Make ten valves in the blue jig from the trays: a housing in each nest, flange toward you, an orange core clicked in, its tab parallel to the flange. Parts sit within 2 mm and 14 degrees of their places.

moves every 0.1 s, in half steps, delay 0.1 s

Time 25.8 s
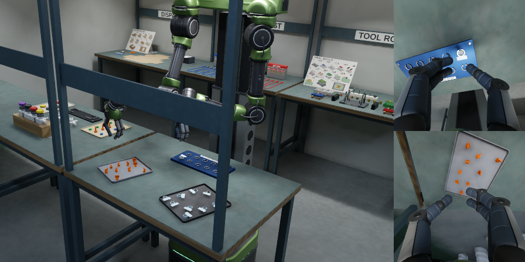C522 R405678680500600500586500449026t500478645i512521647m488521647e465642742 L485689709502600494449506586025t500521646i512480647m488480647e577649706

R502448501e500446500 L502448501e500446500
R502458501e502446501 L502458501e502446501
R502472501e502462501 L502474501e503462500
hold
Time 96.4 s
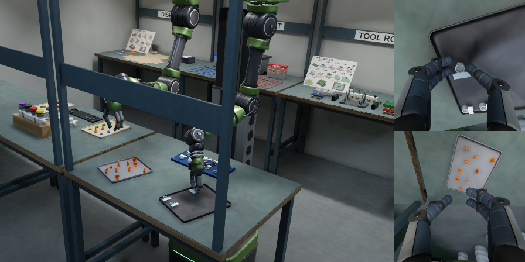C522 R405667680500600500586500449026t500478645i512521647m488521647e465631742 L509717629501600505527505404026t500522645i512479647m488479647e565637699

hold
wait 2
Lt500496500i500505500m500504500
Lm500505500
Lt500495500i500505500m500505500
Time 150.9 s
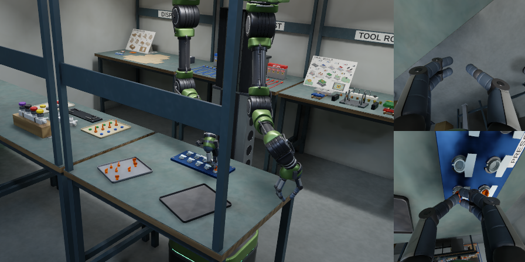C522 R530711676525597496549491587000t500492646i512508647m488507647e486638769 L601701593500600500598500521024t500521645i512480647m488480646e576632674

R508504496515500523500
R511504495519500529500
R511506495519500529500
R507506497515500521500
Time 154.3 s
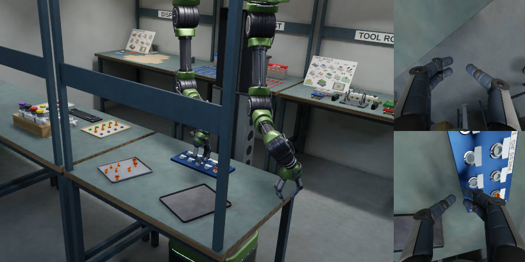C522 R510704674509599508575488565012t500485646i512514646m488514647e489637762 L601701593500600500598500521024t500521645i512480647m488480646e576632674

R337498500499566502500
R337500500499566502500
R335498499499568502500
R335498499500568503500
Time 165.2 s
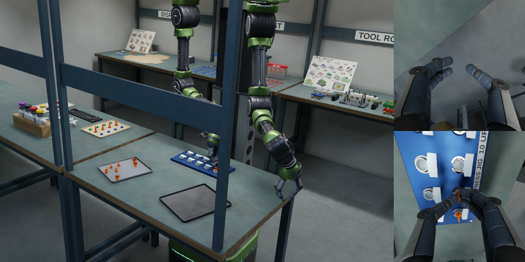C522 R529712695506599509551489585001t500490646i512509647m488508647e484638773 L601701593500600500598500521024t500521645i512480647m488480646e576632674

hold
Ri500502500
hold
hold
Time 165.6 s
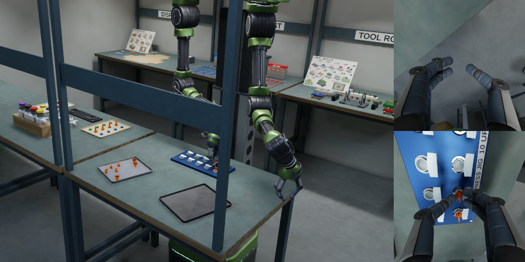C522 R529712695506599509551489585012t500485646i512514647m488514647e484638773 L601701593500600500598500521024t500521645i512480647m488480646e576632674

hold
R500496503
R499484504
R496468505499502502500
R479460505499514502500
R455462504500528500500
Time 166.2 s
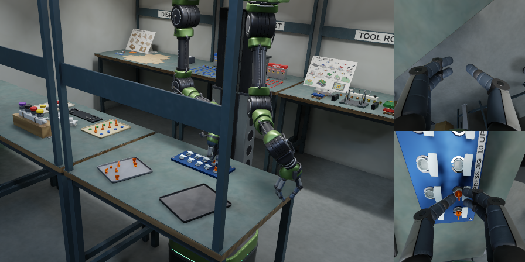C522 R529711695506599509551489585012t500485646i512514647m488514647e483638773 L601701593500600500598500521024t500521645i512480647m488480646e576632674

R415470505500550500500
R379478504500566500500
R355486506500578500500
R345492506500584500500
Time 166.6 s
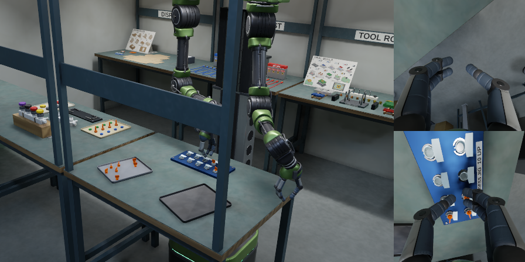C522 R518704696508599508570489571012t500485646i512514647m488514647e481638777 L601701593500600500598500521024t500521645i512480647m488480646e576632674

R342496506499586502500
R343498505500586503500
R342500506500586503500
R342500506500586503500
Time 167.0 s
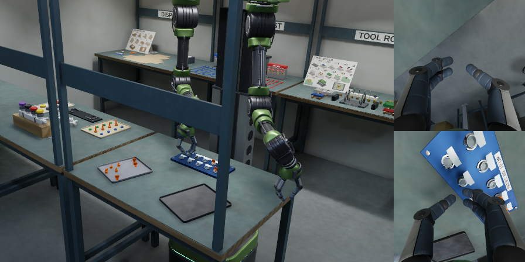C522 R492703696512599503595488530012t500485646i512514647m488514647e482637783 L601701593500600500598500521024t500521645i512480647m488480646e576632674

R342500506500586503500
R340498505500586503500
R340500505500586503500
R340502505500586503500
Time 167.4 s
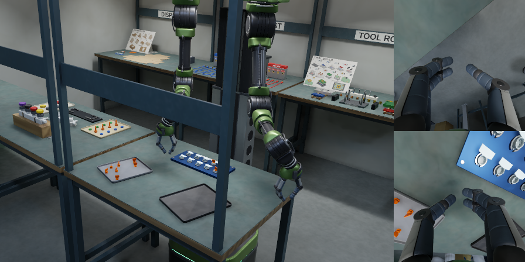C522 R469703697512599498598488487012t500485646i512514647m488514647e485637781 L601701593500600500598500521024t500521645i512480647m488480646e576632674

R340510505500586503500
R345518506500584503500
R368534505500574500500
R398546505500560500500
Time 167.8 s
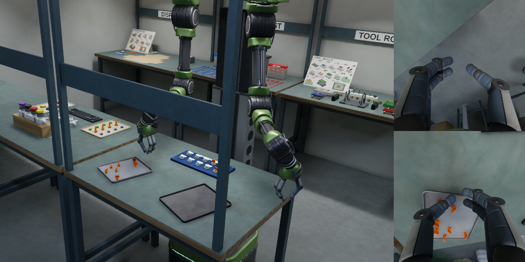C522 R440705697509599492577488437012t500485646i512514647m488514647e483638769 L601701593500600500598500521024t500521645i512480647m488480646e576632674

R438540504502538501500
R468522504500518503500
hold
hold
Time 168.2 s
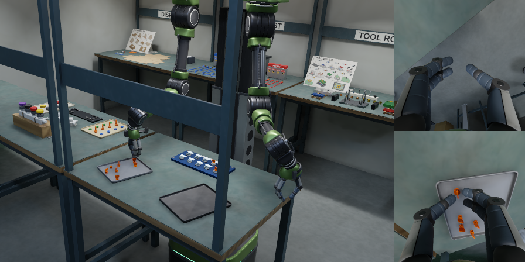C522 R426711698507599491557488419012t500485646i512514647m488514647e478637761 L601701593500600500598500521024t500521645i512480647m488480646e576632674

hold
hold
R502510501500494500500
R502520501500488500500
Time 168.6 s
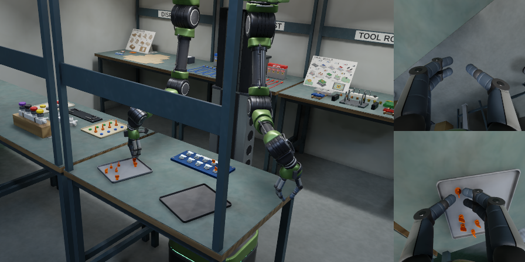C522 R426711698506599490557489419012t500485646i512514647m488514647e478637761 L601701593500600500598500521024t500521645i512480647m488480646e576632674

R502524501
R500522503
hold
hold
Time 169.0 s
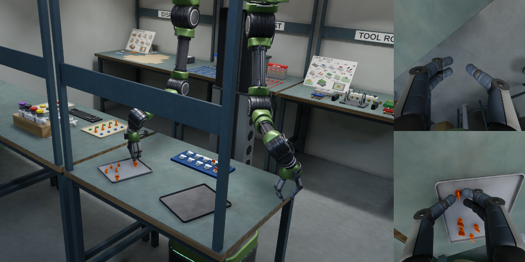C522 R426714698507599491561489422012t500485646i512514647m488514647e478637761 L601701593500600500598500521024t500521645i512480647m488480646e576632674

hold
hold
Rt500506500i500494500m500493500
hold
Rt500506500
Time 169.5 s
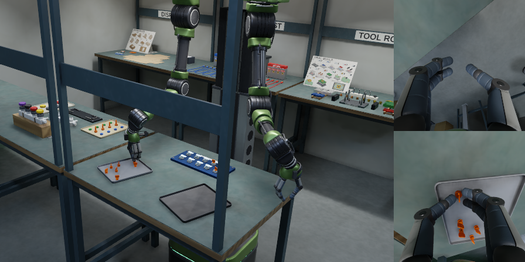C522 R426716698507599491561489422008t500487646i512512647m488512648e478637760 L601701593500600500598500521024t500521645i512480647m488480646e576632674

Rt500506499i500494499m500494499
R500488503t500503499i500498499
R500466503t500506497i500496498m500495497
R512448504499492502500i500496498m500495497
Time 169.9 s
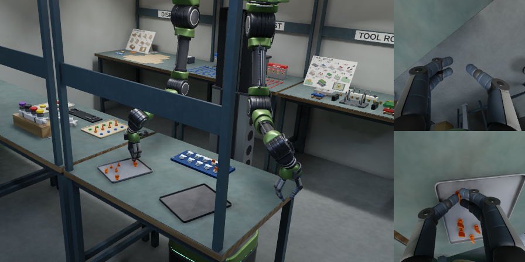C522 R426715698507599491561489422000t500491646i512508647m488507647e478637761 L601701593500600500598500521024t500521645i512480647m488480646e576632674

R533442506499476502500t500506497i500495498m500495498
R570450509495456504500
R608462512494434505500
R637476515491420506500
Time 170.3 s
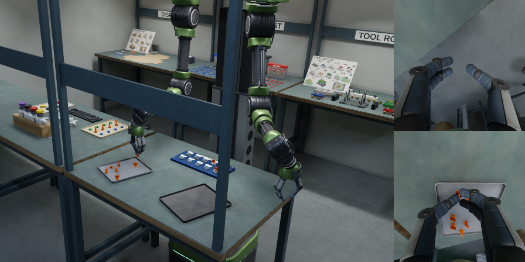C522 R433706698506599490573489432000t500492645i512508646m488507647e481638766 L601701593500600500598500521024t500521645i512480647m488480646e576632674

R652486519491410506500
R655494518488408503500
R656498517487406501500
R656500517488406499500
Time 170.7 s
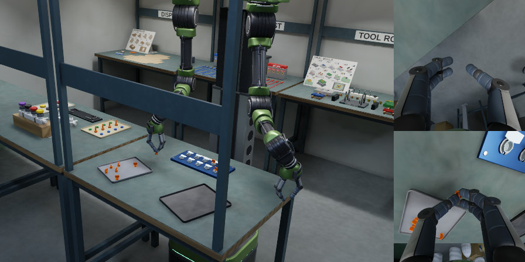C522 R455704700507599489595490471000t500492645i512508646m488507647e488637784 L601701593500600500598500521024t500521645i512480647m488480646e576632674

R659502516487406498500
R659502516488408496500
R659502516487408493500
R658506518489408492500
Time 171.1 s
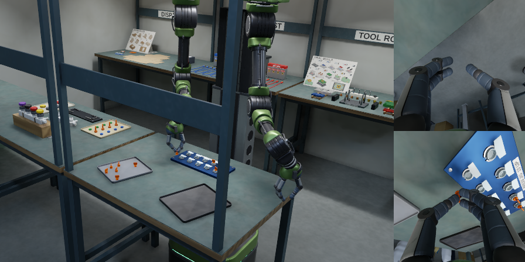C522 R484704702514598489595490530000t500492645i512508646m488507647e482634798 L601701593500600500598500521024t500521645i512480647m488480646e576632674

R659510516490406490500
R643518515491414491500
R615524512494428491500
R579524508496450492500
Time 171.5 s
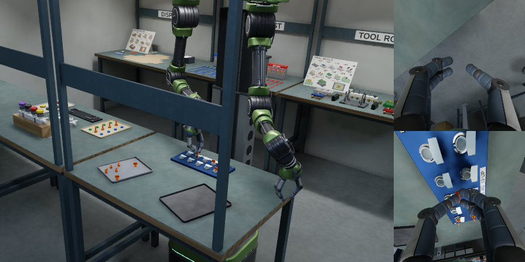C522 R509705705522597493567490574000t500492645i512508646m488507647e472633798 L601701593500600500598500521024t500521645i512480647m488480646e576632674

hold
R518508503
hold
hold
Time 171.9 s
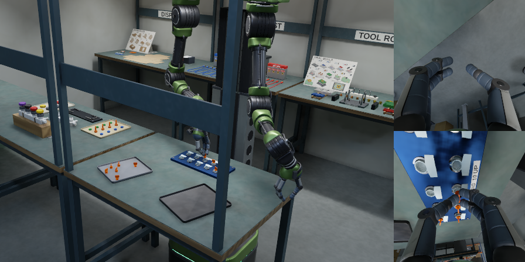C522 R517708705525597496554490584000t500492645i512508646m488507647e471634796 L601701593500600500598500521024t500521645i512480647m488480646e576632674

hold
R500504500497488500500
R498508499494480501500
R498512499494480501500
R497512500
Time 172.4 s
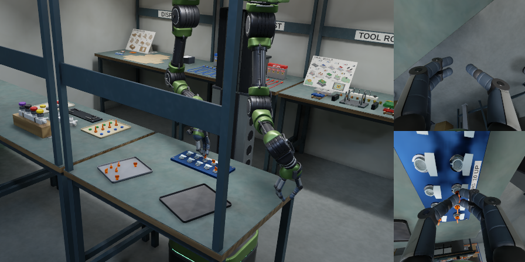C522 R517709705526597496549490586000t500492645i512508646m488507647e471633796 L601701593500600500598500521024t500521645i512480647m488480646e576632674

R498510503
R499508504
R499506504502500504500
R502504501504500508500
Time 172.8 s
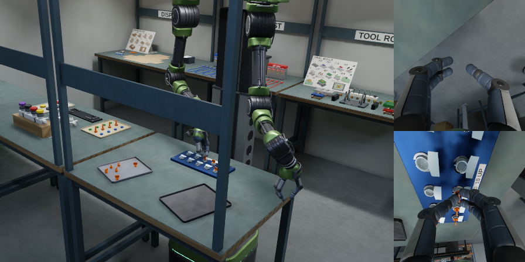C522 R517711705526597496545492589000t500492645i512508646m488507647e471633797 L601701593500600500598500521024t500521645i512480647m488480646e576632674

R506502499510500517500
R508500496515500523500
R509500494519500529500
R509502494519500529500
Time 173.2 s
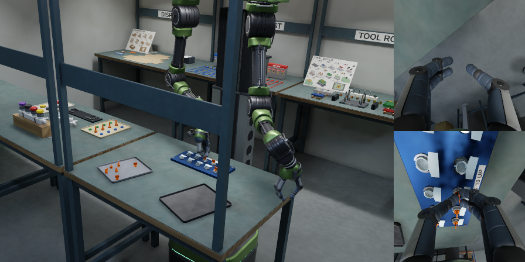C522 R517711705518598501545491589000t500492645i512508646m488507647e472635792 L601701593500600500598500521024t500521645i512480647m488480646e576632674

R507502497513500519500
R504504501
hold
hold
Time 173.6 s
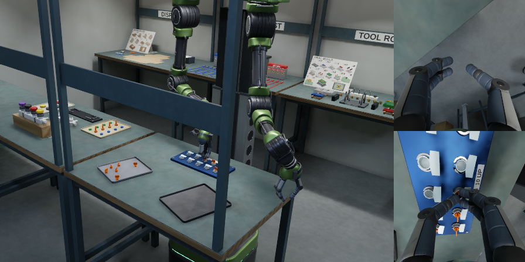C522 R518712704506599509547489588000t500492645i512508646m488507647e476636785 L601701593500600500598500521024t500521645i512480647m488480646e576632674

hold
hold
hold
Rt500504499
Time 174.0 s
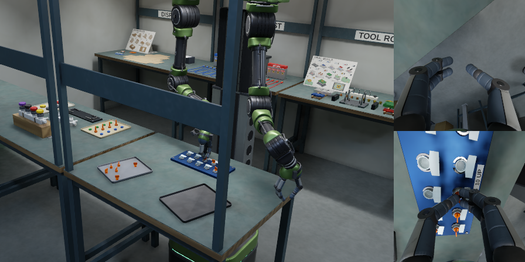C522 R518712704506599509547489588000t500492645i512508646m488507647e476636784 L601701593500600500598500521024t500521645i512480647m488480646e576632674

Rt500501500i500499500m500499500
Rt500499500i500501500m500501500
Rt500498500i500502500m500502500
Rt500497500i500504500m500504500
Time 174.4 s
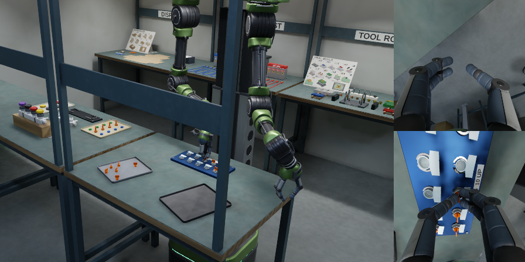C522 R518712704506599509547489588000t500491646i512508647m488507647e476636784 L601701593500600500598500521024t500521645i512480647m488480646e576632674

Rt500496500i500505500m500505500
Rt500495500m500506500
hold
Rt500498500
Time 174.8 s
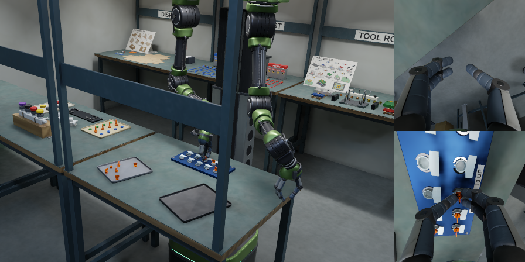C522 R518712704506599509547489588008t500487645i512513647m488512647e476637784 L601701593500600500598500521024t500521645i512480647m488480646e576632674

hold
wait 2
R499496502
R500480503
R496462502500504500500
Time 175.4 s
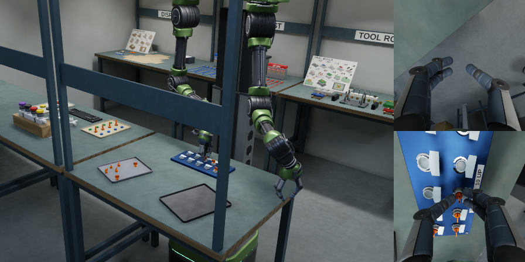C522 R518712704506599509547489588012t500485645i512514647m488514647e476636784 L601701593500600500598500521024t500521645i512480647m488480646e576632674

R478456499500520500500
R453462493500544500500
R412472485500574500500
R378480478500600500500
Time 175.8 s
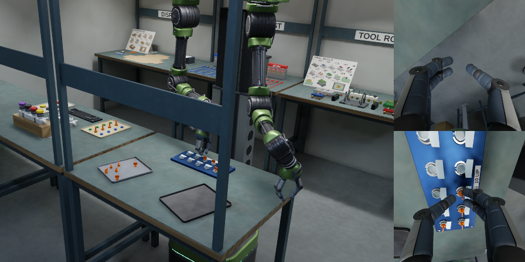C522 R514705703508599508559489580012t500485645i512514647m488514647e476636786 L601701593500600500598500521024t500521645i512480647m488480646e576632674

R356488474499616502500
R348494471500624503500
R345498472500626503500
R344498470502626501500
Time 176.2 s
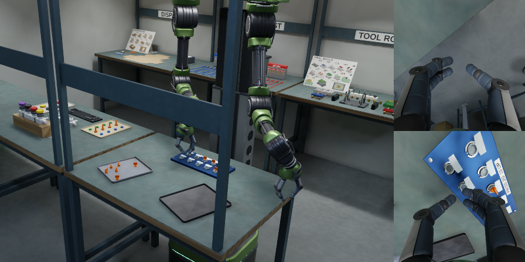C522 R491703698512599502595488527012t500485645i512514647m488514647e480637786 L601701593500600500598500521024t500521645i512480647m488480646e576632674

R345498472500626503500
R344498470500626503500
R345500472500626503500
R344502470500626500500
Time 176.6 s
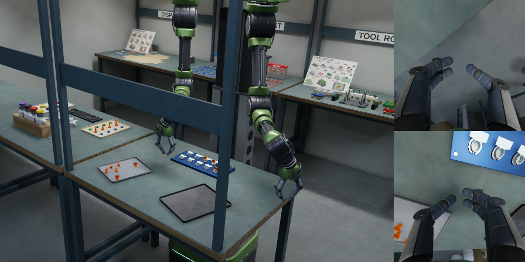C522 R468703694511599495593488466012t500485645i512514647m488514647e485638776 L601701593500600500598500521024t500521645i512480647m488480646e576632674

R345508472496626502500
R350516472492624504500
R372534479498606503500
R403546484504582498500
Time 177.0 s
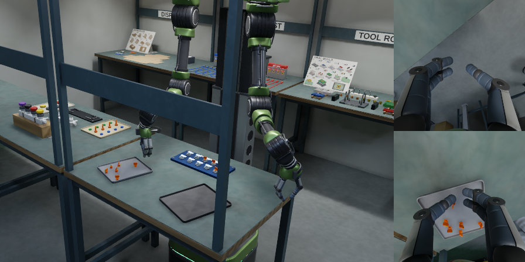C522 R439705688503599486539486409012t500485645i512514647m488514647e480637760 L601701593500600500598500521024t500521645i512480647m488480646e576632674

R443538491505550496500
R472522497504526498500
hold
hold
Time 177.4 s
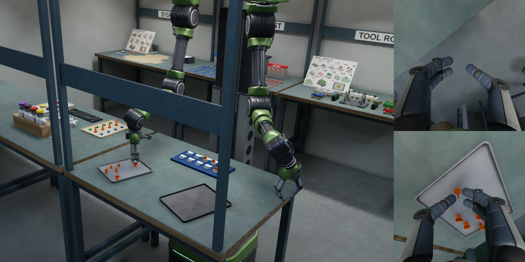C522 R429711686501599488511488401012t500485645i512514647m488514647e472634749 L601701593500600500598500521024t500521645i512480647m488480646e576632675

hold
hold
R502508501500496500500
R502518501500494500500
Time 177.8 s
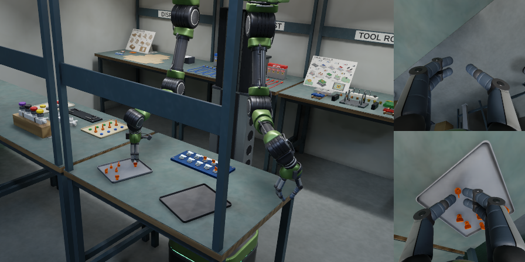C522 R430711686501599489510489401012t500485645i512514647m488514647e472634749 L601701593500600500598500521024t500521645i512480647m488480646e576632675

R500524503
R500520503
R500514503
hold
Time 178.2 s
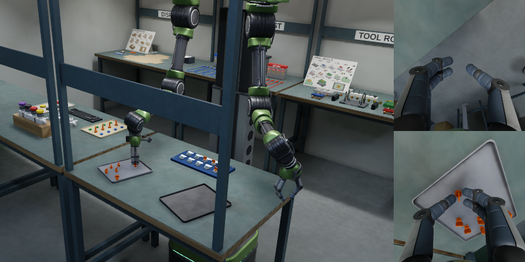C522 R430715686501599489513489401012t500485645i512514647m488514647e471634748 L601701593500600500598500521024t500521645i512480647m488480646e576632674

hold
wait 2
Rt500505500i500495500m500494500
hold
Rt500505500i500495500m500494500
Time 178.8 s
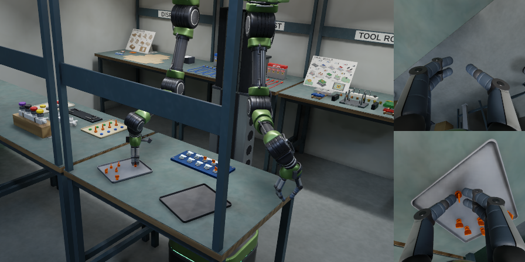C522 R430716686501599489513489401008t500487646i512512647m488512647e471634748 L601701593500600500598500521024t500521645i512480647m488480646e576632674

Rt500505500i500494500m500493499
Rt500505500i500494500
Rt500502499i500498499m500497499
Rt500505497i500496497m500496498
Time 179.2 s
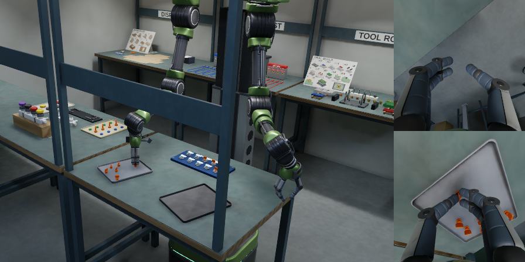C522 R430716686501599489513489401000t500491646i512508648m488507647e471634748 L601701593500600500598500521024t500521645i512480647m488480646e576632674

hold
R499486502t500507497i500495498m500495498
R499464502t500506498
R510446503496490502500
